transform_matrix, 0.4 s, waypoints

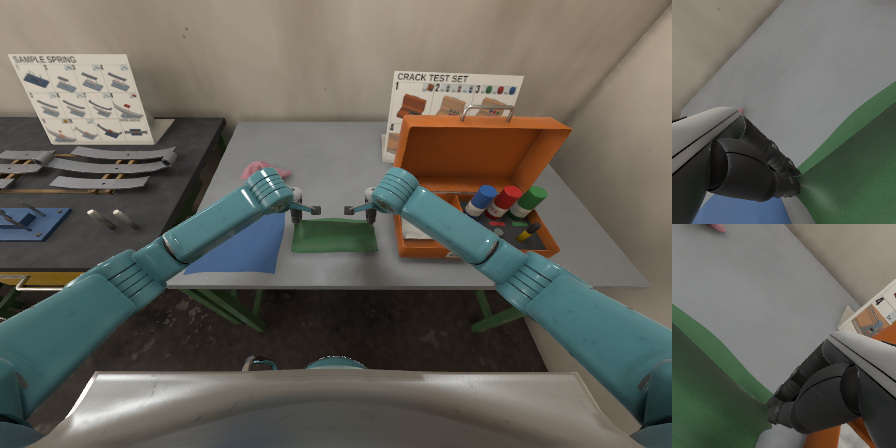R 509 -96 888, -9 0 -100, 100 0 -9, 0, tips 12 42 124, 18 50 125, 4 49 126. L 509 111 888, -9 0 -100, -100 0 9, 0, tips 14 -45 125, 20 -52 126, 4 -49 126. Base. Head 0 54. Camera 126 0 1398, 58 0 -81, 0 -100 0
right matrix: -0.002 0.996 -0.088 0.509 1.000 0.002 -0.002 -0.096 -0.002 -0.088 -0.996 0.888; gripper: 0.000; thumb: 0.012 0.042 0.124; index: 0.018 0.050 0.125; middle: 0.004 0.049 0.126
left matrix: 0.003 -0.996 -0.088 0.509 -1.000 -0.003 0.000 0.111 0.000 0.088 -0.996 0.888; gripper: 0.000; thumb: 0.014 -0.045 0.125; index: 0.020 -0.052 0.126; middle: 0.004 -0.049 0.126
base: 0.000 0.000 0.000
head: 0.001 0.948

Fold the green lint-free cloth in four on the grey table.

right matrix: -0.002 0.991 -0.137 0.519 1.000 0.002 -0.003 -0.095 -0.002 -0.137 -0.991 0.877; thumb: 0.017 0.063 0.115; index: 0.019 0.036 0.119; middle: 0.005 0.042 0.122
left matrix: 0.004 -0.990 -0.144 0.518 -1.000 -0.004 0.000 0.111 0.000 0.144 -0.990 0.878; thumb: 0.018 -0.066 0.116; index: 0.020 -0.035 0.119; middle: 0.005 -0.040 0.121
